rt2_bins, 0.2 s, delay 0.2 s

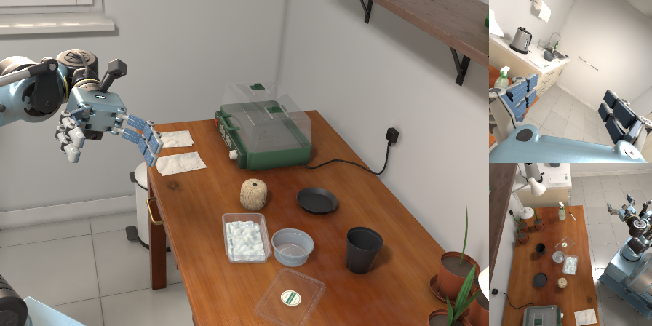R 542 109 483, 82 -57 -10, -52 -80 32, 120. Camera 1006 -449 940, -34 77 -55, 89 45 8

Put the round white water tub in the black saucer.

0 139 155 105 133 138 146 0
